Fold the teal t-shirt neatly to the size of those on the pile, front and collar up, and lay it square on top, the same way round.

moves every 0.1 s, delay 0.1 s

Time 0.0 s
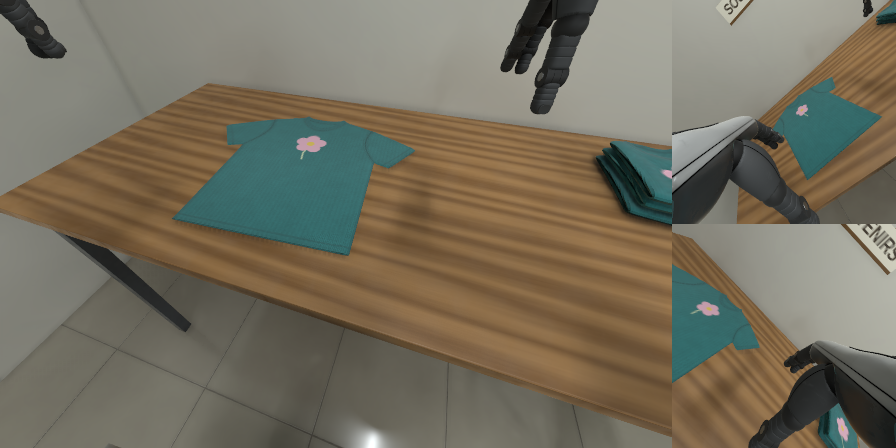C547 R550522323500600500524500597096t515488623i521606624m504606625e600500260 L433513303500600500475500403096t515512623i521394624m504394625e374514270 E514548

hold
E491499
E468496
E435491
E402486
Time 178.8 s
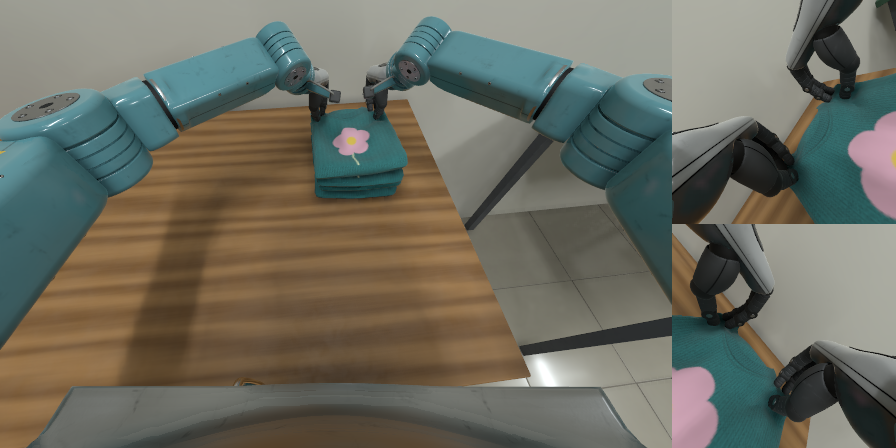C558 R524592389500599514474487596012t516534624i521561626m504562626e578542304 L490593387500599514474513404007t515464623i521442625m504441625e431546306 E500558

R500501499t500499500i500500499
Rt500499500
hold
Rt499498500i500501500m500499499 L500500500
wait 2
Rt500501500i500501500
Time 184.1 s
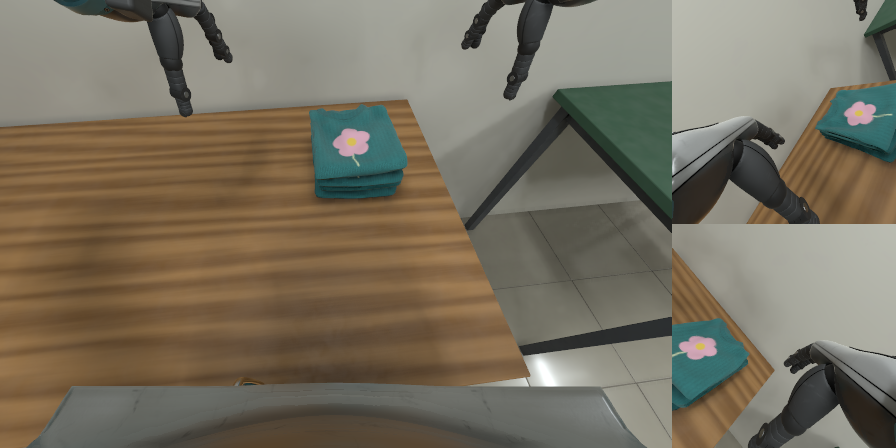C558 R557547351500599514474487596096t515488623i521605624m504606625e619523277 L455547341500599514474513404096t515512623i521397625m504394626e385527283 E500558

hold
hold
hold
hold
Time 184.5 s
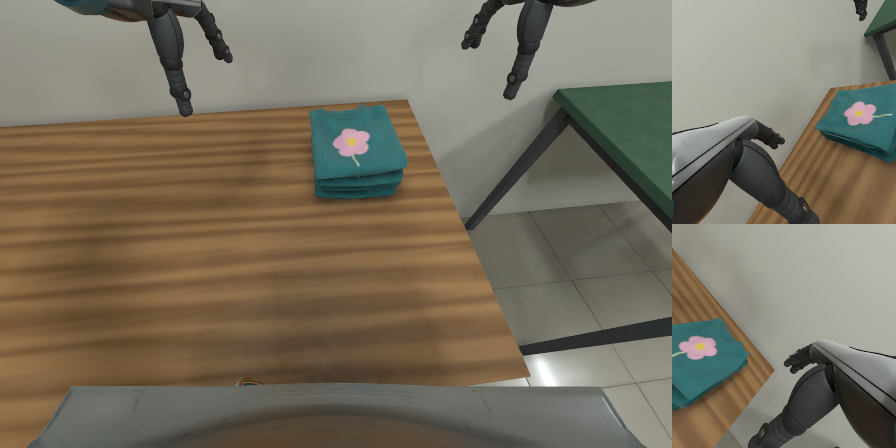C558 R557547351500599514474487596096t515488623i521605624m504606625e619523277 L455547341500599514474513404096t515512623i521397625m504394626e385527283 E500558

hold
hold
hold
hold
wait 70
done
